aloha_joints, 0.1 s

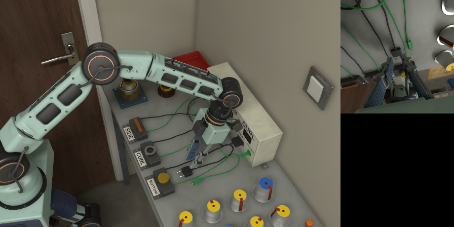R joints -25 53 -34 69 21 85 158, 550 48 73, -33 -9 -94, 26 -97 0, 24. Torso joints 330. Camera 386 -609 1083, 9 64 -76, 99 -14 0
[-0.441, 0.922, -0.595, 1.209, 0.365, 1.481, 2.751, 0.17, 0.330]

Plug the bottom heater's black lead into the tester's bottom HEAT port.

[-0.450, 0.933, -0.592, 1.240, 0.365, 1.444, 2.746, 0.29, 0.330]
